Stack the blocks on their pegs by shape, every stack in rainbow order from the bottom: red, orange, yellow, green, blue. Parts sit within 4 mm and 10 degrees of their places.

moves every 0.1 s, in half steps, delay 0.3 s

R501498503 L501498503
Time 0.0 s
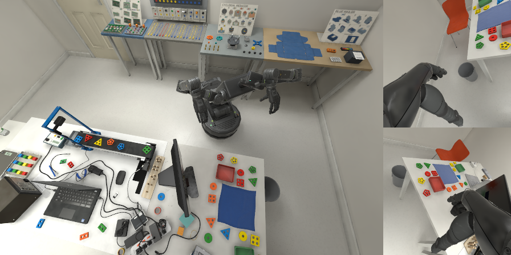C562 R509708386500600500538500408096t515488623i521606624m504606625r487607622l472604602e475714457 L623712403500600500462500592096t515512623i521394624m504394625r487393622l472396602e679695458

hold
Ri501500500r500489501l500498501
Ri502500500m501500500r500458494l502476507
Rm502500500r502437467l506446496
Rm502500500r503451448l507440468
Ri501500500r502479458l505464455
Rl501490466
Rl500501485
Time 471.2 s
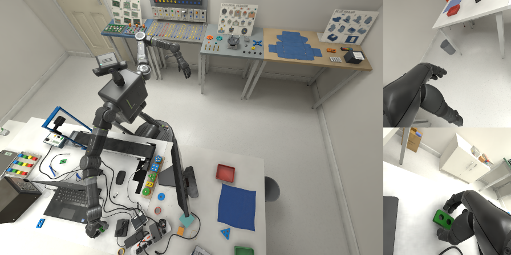C562 R338785217500600500445500417045t515517624i524577625m506576625r490540567l478539559e325730313 L472736517500600500438500579096t515512623i521394624m504394625r487393622l472396602e387683564

R502498501502500501500t500511500i500489500m500488500
Rt500510500i500490500m500495500
Rt500501500i500499500r500500499
Rt500507498i499498499m500497498r500500498l500500499
Rt501513496i499495498m500493497r500500497l501500497
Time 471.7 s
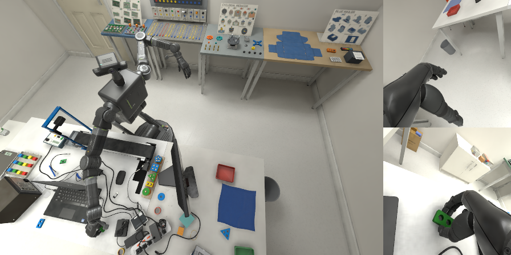C562 R338785217500600500445500417028t515524625i524567626m506567626r490540567l478539559e325730312 L472736517500600500438500579096t515512623i521394624m504394625r487393622l472396602e387683564

Rt501515496i499494498r500500497
Rt501516496i499492498m499491497r500500497l501501497
Rr500500497
Rr500500497l500501498
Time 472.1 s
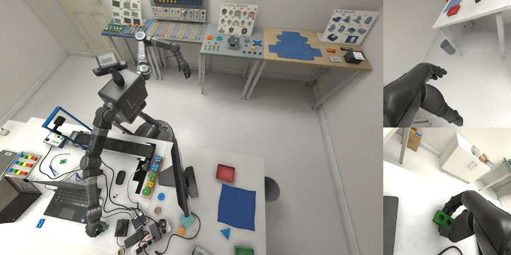C562 R338785217500600500445500417026t515525624i524567625m507567625r490540564l479539557e325730312 L472736517500600500438500579096t515512623i521394624m504394625r487393622l472396602e387683564

Rr500500497l500500498
R502496501
R502484501r500501497l500501498
R506468502498500499500
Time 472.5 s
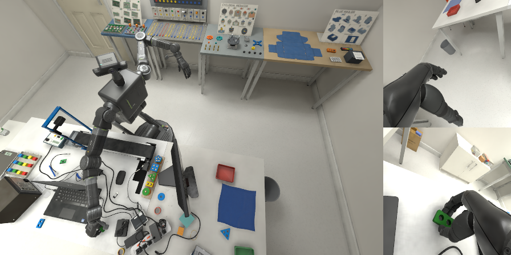C562 R338785217500600500445500417026t515525624i523567625m506566625r490540560l479540554e325730312 L472736517500600500438500579096t515512623i521394624m504394625r487393622l472396602e387683564

R525452514498496499500
R548442531500492500500r499501499l500501499
R565440544500488500500e469478503
R575440550500482500500e473478503
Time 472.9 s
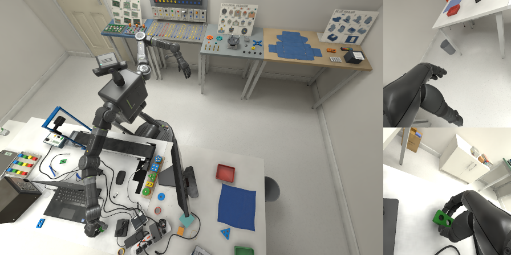C562 R340780218500600500446500416026t515525624i523567625m506566625r490541557l479541552e322728313 L472736517500600500438500579096t515512623i521394624m504394625r487393622l472396602e387683564

R581444552502478501500r500501499e483482500
R581446552502478501500
R577450551502482501500
R569454543500486500500
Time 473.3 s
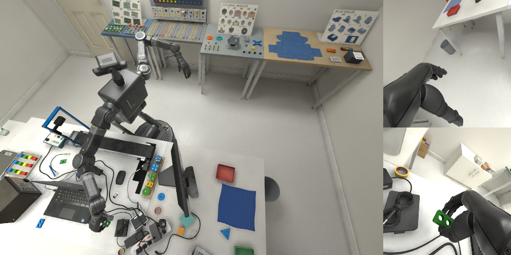C562 R354767228500600499456499410026t515525624i523567625m506566625r490542557l478542551e317724313 L472736517500600500438500579096t515512623i521394624m504394625r487393622l472396602e387682564

R556466534501490498500
R539476526503492499500
R521488512
R509496504
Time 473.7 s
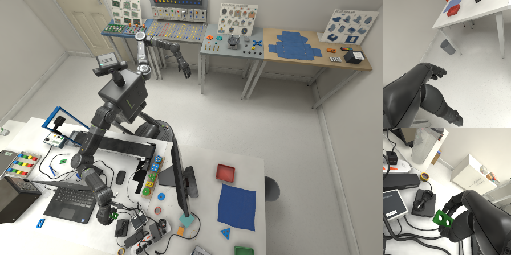C562 R369758238500600499466499406026t515525624i523567625m506566625r490542556l478542551e317722312 L472736517500600500438500579096t515512623i521394624m504394625r487393622l472396602e387683564

hold
hold
hold
B503507496
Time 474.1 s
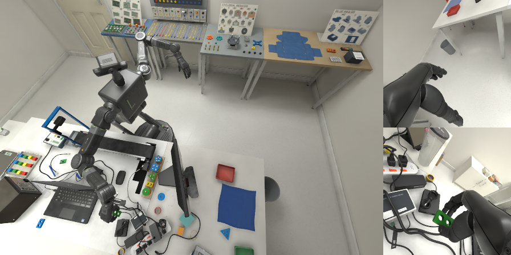C562 R371757240500600500468500405026t515525624i523567625m506566625r490542556l478542551e318722312 L472736517500600500438500579096t515512623i521394624m504394625r487393622l472396602e387683564

B509519489
B515532481
B520543474
B524550469
B526554467
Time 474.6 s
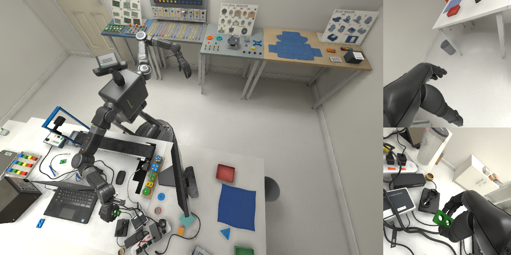C562 R370758242501600500466501406026t515525624i523567625m506566625r490542556l478542551e321722318 L477736517501600500440500580096t515512623i521394624m504394625r487393622l472396602e398683568

B526553468
B524550470
B521543473
B516533480
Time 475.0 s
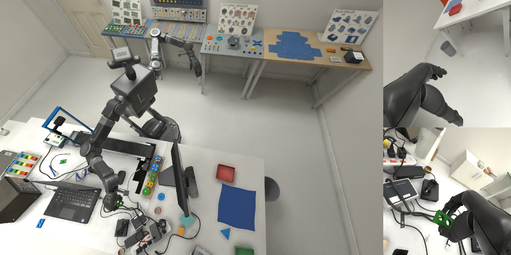C562 R373757258500600500457500410026t515525624i523567625m506566625r490542556l478542551e329722337 L504737522500600500448500585096t515512623i521394624m504394625r487393622l472396602e429683579

B510521487
hold
hold
hold
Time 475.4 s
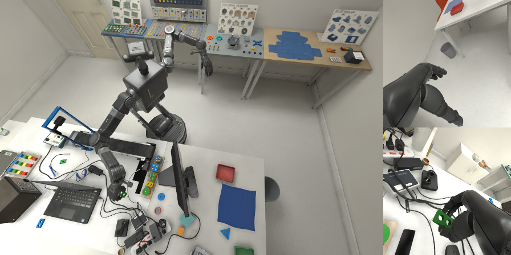C562 R376756269500600500451500413026t515525624i523567625m506566625r490542556l478542551e336722350 L526737523500600499454500589096t515512623i521394624m504394625r487393622l472396602e451683585

hold
hold
hold
hold
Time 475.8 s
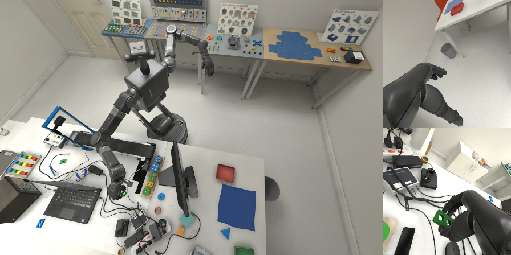C562 R374757268500600500450500413026t515525624i523567625m506566625r490542556l478542551e336722350 L525736522501600500454500589096t515512623i521394624m504394625r487393622l472396602e451683584

hold
R504500500
R522504509500498500500
R547508518500494500500
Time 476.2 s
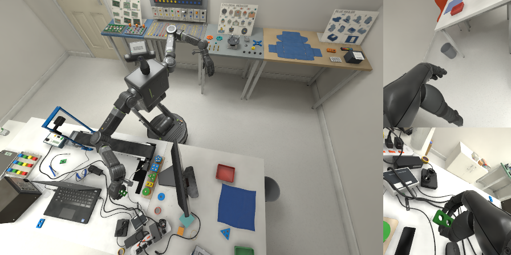C562 R375757269500600500450500413026t515525624i523567625m506566625r490542556l478542551e336722350 L526736523500600500454500589096t515512623i521394624m504394625r487393622l472396602e451683585

R571516527500486500500
R585520535500482500500
R593526537500480500500
R589526536500478500500
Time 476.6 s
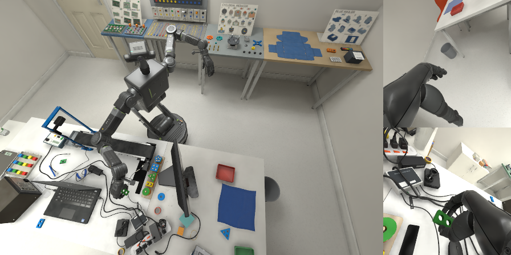C562 R381758271500600500453500412026t515525624i523567625m506566625r490542556l478542551e339725349 L525736522500600500454500589096t515512623i521394624m504394625r487393622l472396602e451683585

R583528534502480501500
R575526528500484500500
R560520523501488498500m500493498r500501500
R541514516
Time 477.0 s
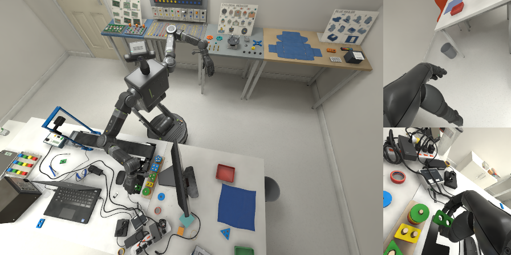C562 R400764279500600500468500405026t515525624i523567625m506566625r490542556l478542551e346732348 L526736522500600500454500589096t515512623i521394624m504394625r487393622l472396602e451683585

R522508509
R508502501500498500500
hold
R500500500
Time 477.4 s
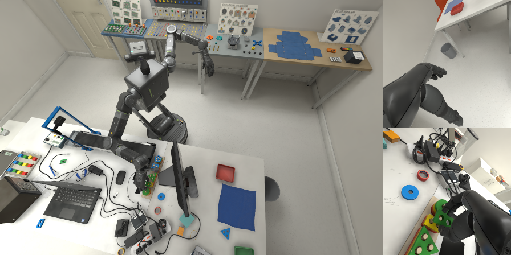C562 R411768284500600500474500403026t515525624i523567625m506567626r490543556l478542551e351736348 L526736522500600500454500589096t515512623i521394624m504394625r487393622l472396602e451683585

hold
R501502498
R499504497500498500500
R499508497
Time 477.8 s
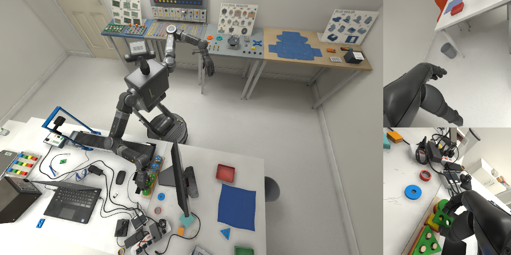C562 R411768284500600500475500403026t515525624i523567625m506567626r490543556l478542551e351736348 L526736522500600500454500589096t515512623i521394624m504394625r487393622l472396602e451683585

R501510498
R502510501
R502510501
R501510498
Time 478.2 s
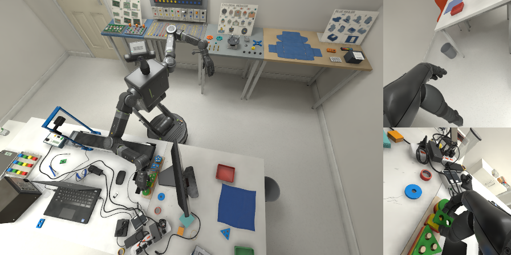C562 R411770284500600500476500403026t515525624i523567625m506567626r490543556l478542551e351737348 L526736522500600500454500589096t515512623i521394624m504394625r487393622l472396602e451683585

R501510498
R500506500
hold
hold
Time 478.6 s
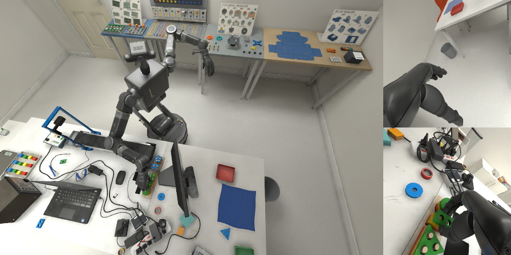C562 R411772284500600500476500403026t515525624i523567625m506567626r490543556l478542551e350737349 L526736522500600500454500589096t515512623i521394624m504394625r487393622l472396602e451683585

R503500499
Rt501512497i500494498m500494498
Rt500504499i500498499m500498499
Rt500499500i500501500m500501500
Rt500499500i500502500m500501500
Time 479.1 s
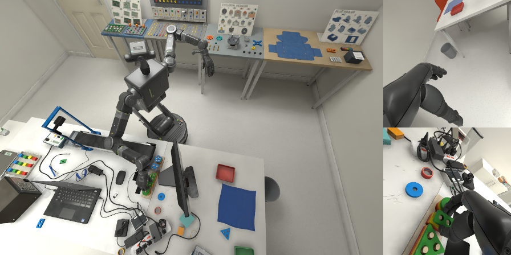C562 R411772284500600500476500403026t515525624i524567625m506567626r490543556l478542551e350738349 L526736522500600500454500589096t515512623i521394624m504394625r487393622l472396602e451683585

Rt500499500i500502500m500502500
Rt500498500i500502500m500502500
Rt500497500i500503500m500503500
Rt500498500m500504500r500499502l500499501
Rr500498504l500500503
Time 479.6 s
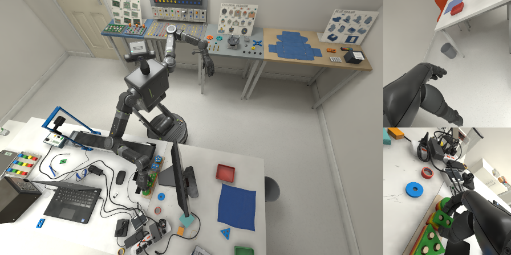C562 R411772284500600500476500403031t515523624i524569625m507569626r490543556l478542551e350738349 L526736522500600500454500589096t515512623i521394624m504394625r487393622l472396602e451683585

Ri500501500r500499503l500499504
Rm500500499r500499507l501497504
R500498500r500499505l501498504
Rr500499505l501499504
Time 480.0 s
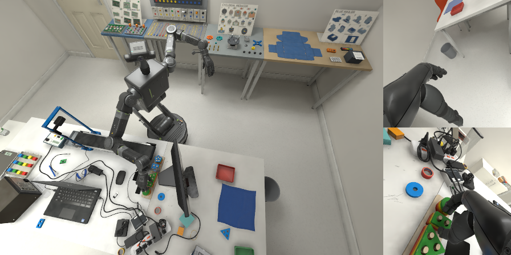C562 R411772284500600500476500403036t515521624i524572625m507573626r490541559l478541553e350738349 L526736522500600500454500589096t515512623i521394624m504394625r487393622l472396602e451683585

Rr500500502l500500502
R503498499l500500502
R503486499l500500501
R503474497500498500500
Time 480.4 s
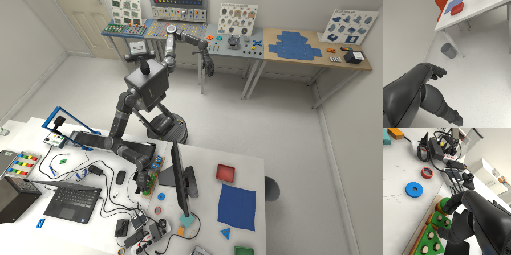C562 R411772284500600500476500403036t515521624i524572625m507573625r490540566l479539559e350737349 L526736522500600500454500589096t515512623i521394624m504394625r487393622l472396602e451683585

R514468486500486500500
R526472476499472502500
R532484472499466502500
R532496472500464500500
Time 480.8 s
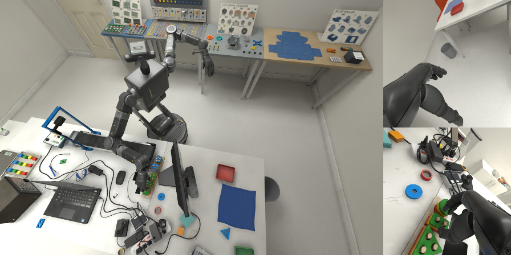C562 R412768283500600500480500402036t515521624i524572625m507573625r490540566l479539560e351736348 L526736522500600500454500589096t515512623i521394624m504394625r487393622l472396602e451683585

R530502473501464498500
R528502472499464497500
R527504474498464499500
R526506476500464500500
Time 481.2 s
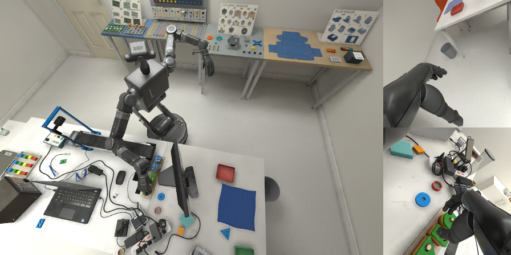C562 R419766277500600500506500400036t515521624i524572625m507573625r490540566l479539560e354735346 L526736522500600500454500589096t515512623i521394624m504394625r487393622l472396602e451683585

R526508476500462500500
R528508476498462499500
R528510476498464499500
R526512476500464500500
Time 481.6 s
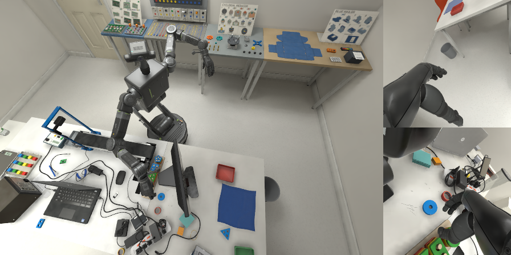C562 R424767271500600500533500406036t515521624i524572625m507573625r490540566l479539560e358734345 L526736522500600500454500589096t515512623i521394624m504394625r487393622l472396602e451683585

R526516476500466500500
R526518478500470500500
R519522484500476500500
R511522489498484499500
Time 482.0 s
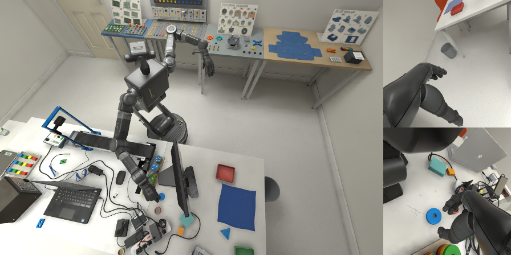C562 R431771266500600500559500419036t515521624i524572625m507573625r490540566l479539560e365734343 L526736522500600500454500589096t515512623i521394624m504394625r487393622l472396602e451683585

R504514495498492499500
hold
hold
hold
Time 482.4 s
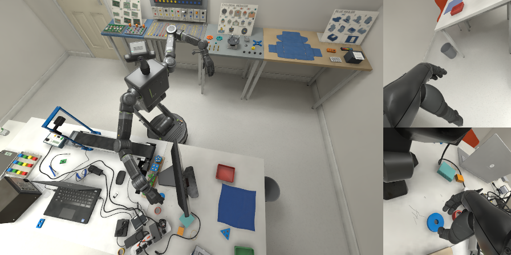C562 R433774264500600500567500426036t515521624i524572625m507573625r490540566l479539560e370735342 L526736522500600500454500589096t515512623i521394624m504394625r487393622l472396602e451683585

hold
hold
R500500500
R498502499
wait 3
R502514501t500494500i500507500m500506500
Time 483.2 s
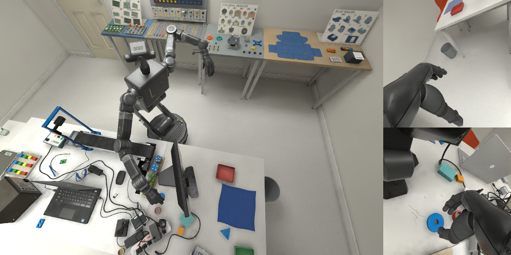C562 R432775264500600500567500426036t515521624i524572625m507573625r490540566l479539560e369735343 L526736522500600500454500589096t515512623i521394624m504394625r487393622l472396602e451683585

R504528501503498499500t500488500i500512500m500512500
R504538501t500487500i500513500m500513500
R504536501500500500500
R502530501
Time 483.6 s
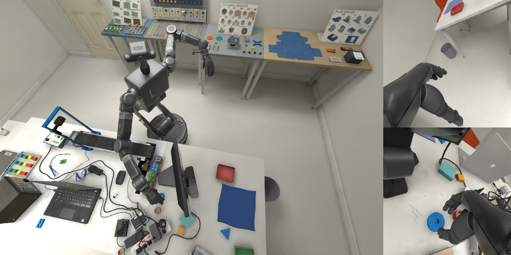C562 R433778264500600500568500426048t515515624i524579625m507579625r490540566l479539560e370736343 L526736522500600500454500589096t515512623i521394624m504394625r487393622l472396602e451683585

R500520500
R500512500
R502508501
hold
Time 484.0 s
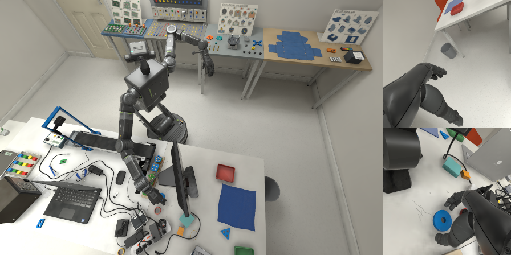C562 R433784264500600500568500426065t515507624i524587625m507587625r490540566l479539560e371738344 L526736522500600500454500589096t515512623i521394624m504394625r487393622l472396602e451683585

hold
hold
Rt500507500i500494500m500494500
Rt500512500i500488500m500489500
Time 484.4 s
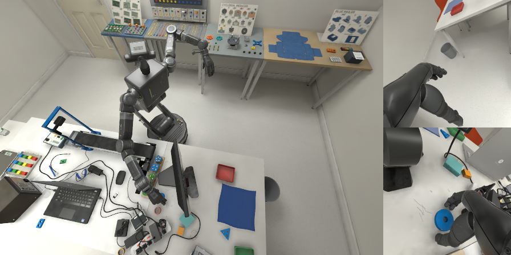C562 R433785264500600500568500426065t515507624i524587625m507587625r490540566l479539560e371738344 L526736522500600500454500589096t515512623i521394624m504394625r487393622l472396602e451683585

Rt500513500i500487500m500488500
Rt500501500i500499500m500499500
Rt501506500i499499500m500499500r500500499l500500499
Rt501512498i499497499m500497499r500500497l501500497
Rt501515497i499493499m500494498
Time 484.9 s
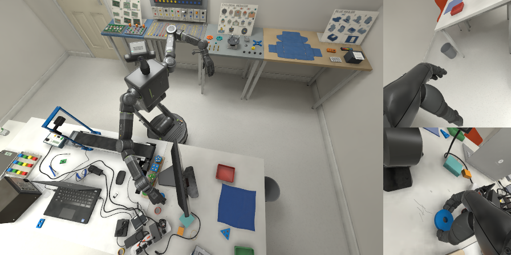C562 R433785264500600500568500426048t514515625i524577625m507578625r490540566l479539560e371738344 L526736522500600500454500589096t515512623i521394624m504394625r487393622l472396602e451683585

R501498498t501513498m500493499r500500497l501501497
Rt501515498i499490499m499491499r500500497l501501497
Rr500500497
Rr500500497l500500498
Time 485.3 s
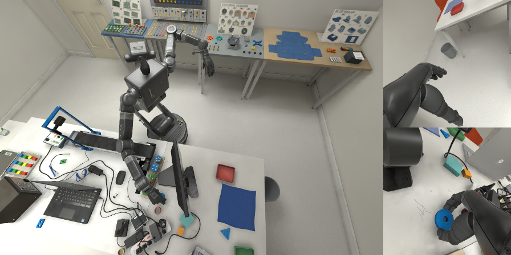C562 R433785264500600500568500426046t515517624i524578625m507579625r490540562l479539556e371738344 L526736522500600500454500589096t515512623i521394624m504394625r487393622l472396602e451683585

Ri500492499r500500497l500500498
R500496500
R500484500r500501498l500501498
R500466500499502502500
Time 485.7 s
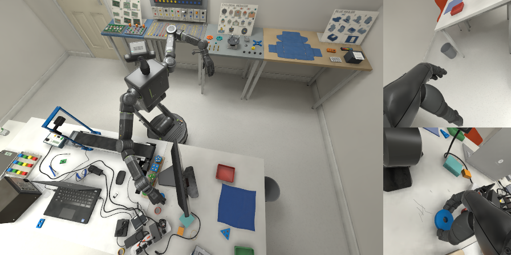C562 R433785264500600500568500426045t515517624i524576625m506577625r490540559l479540553e372738344 L526736522500600500454500589096t515512623i521394624m504394625r487393622l472396602e451683585

R493438502499508502500
R480418507500516500500t500516497r499501499l500501499e460472491
R449424515500526500500
R422444524500534500500
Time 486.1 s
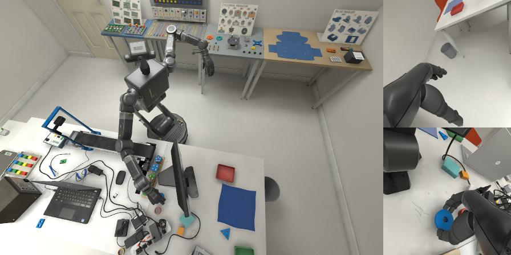C562 R433778264499600500566500425045t515517624i524576625m506577625r491541557l479541551e370736343 L526736522500600500454500589096t515512623i521394624m504394625r487393622l472396602e451683585

R411474526500534500500m501492498r500502499
R415498526500528500500
R433510519502520501500
R455510513503512499500
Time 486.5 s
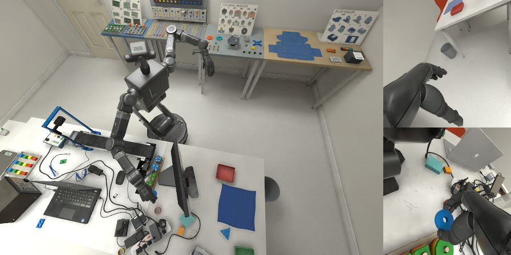C562 R418766268500600499547499412045t514517624i524576625m506578625r490542556l478542551e352730345 L526736522500600500454500589096t515512623i521394624m504394625r487393622l472396602e451683584

R478506507
hold
hold
R502500501501500503500
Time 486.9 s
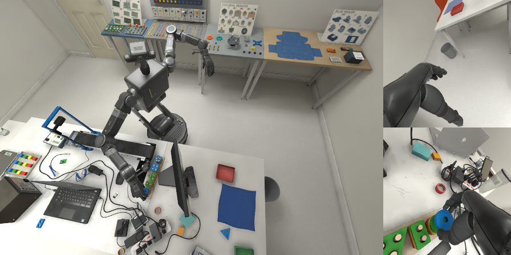C562 R407768272500600500538500408045t514517624i524576625m507578625r490543556l478542551e341726348 L525736522500600500454500589096t515512623i521394624m504394625r487393622l472396602e451683584

hold
hold
hold
R503500499t502516497i498493499
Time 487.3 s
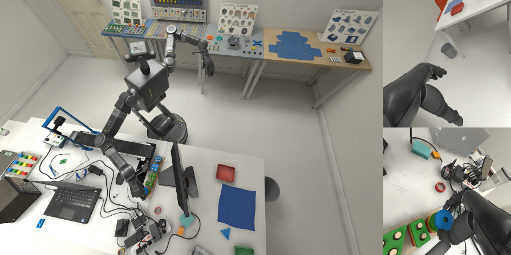C562 R407768272499600500538500408045t514517624i524576625m507578625r490543556l478542551e341726348 L526736522500600500454500589096t515512623i521394624m504394625r487393622l472396602e451683584

R504504500498500499500
R504506500
R503508499
R500508500
R502508501
R502508501
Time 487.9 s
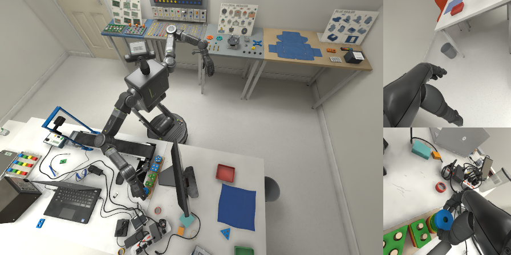C562 R408769272500600499538499408045t515517624i524577625m507578625r490543556l478542551e341726348 L526736522500600500454500589096t515512623i521394624m504394625r487393622l472396602e451683584

R503508499
R503508499
R503508499
hold
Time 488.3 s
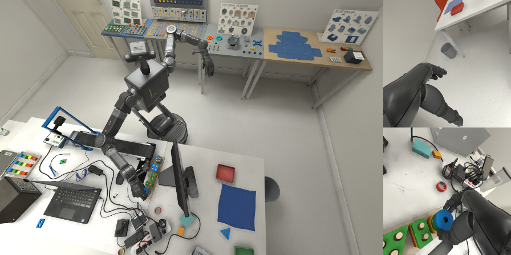C562 R408771272500600499538500408045t515517624i524577625m507578625r490543556l478542551e341727348 L526736522500600500454500589096t515512623i521394624m504394625r487393622l472396602e451683584

hold
hold
hold
Rt501512498i499494499m500494498
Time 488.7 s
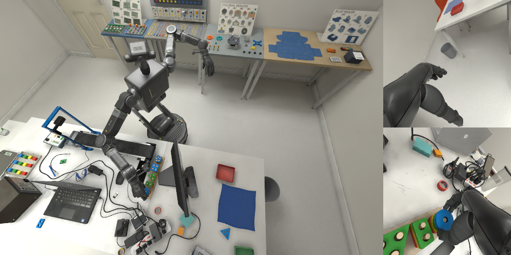C562 R408772272500600499538500408045t515517624i524577625m507578625r490543556l478542551e341728349 L526736522500600500454500589096t515512623i521394624m504394625r487393622l472396602e451683584

Rt500504500i500498500m500498500
Rt500499500i500501500m500501500
Rt500499500i500501500m500501500
Rt500499500i500502500m500502500
R502496501t500498500i500503500m500502500
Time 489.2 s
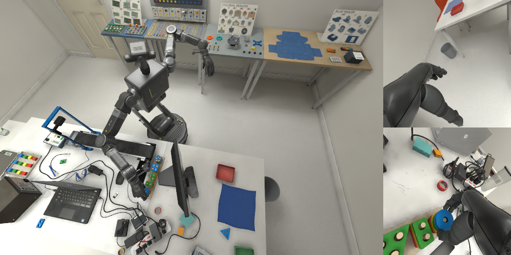C562 R408772272500600499538500408047t515515624i524577625m507578626r490543556l478542551e341728349 L526736522500600500454500589096t515512623i521394624m504394625r487393622l472396602e451683584

R502486501t500497500i500503500m500503500
R500472500m500502500r500499502l500499501
R503452499r500498503l500499503
R502438501i500501500r500498506l500498506
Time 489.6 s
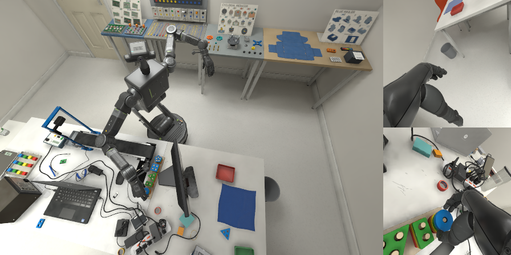C562 R408771272500600499538500408053t515513624i524580625m507581625r490543556l478542551e341727348 L526736522500600500454500589096t515512623i521394624m504394625r487393622l472396602e451683584

R500442500r500499504l501499505
R500456500l500500502
R503476499r500500502l500500502
hold
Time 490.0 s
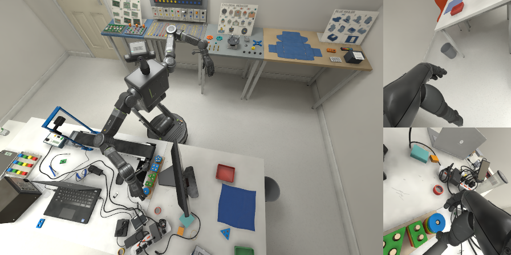C562 R408760272500600499538499408055t514512624i524582625m507582625r490541561l478539556e341723347 L526736522500600500454500589096t515512623i521394624m504394625r487393622l472396602e451683584

Rr500500502
Rr500500502l501500502
Rr500500502
hold
Rr500499501
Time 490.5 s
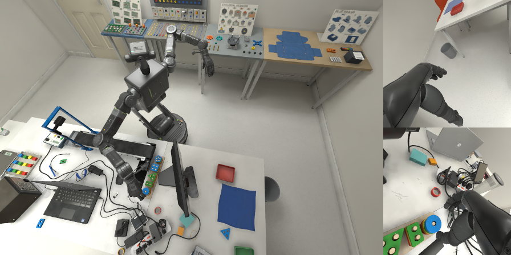C562 R408757272500600499538500408055t514512624i524582625m507582625r490541564l479539559e341722347 L526736522500600500454500589096t515512623i521394624m504394625r487393622l472396602e451683584

R504498500r500499501
hold
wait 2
B500501499
B501505497
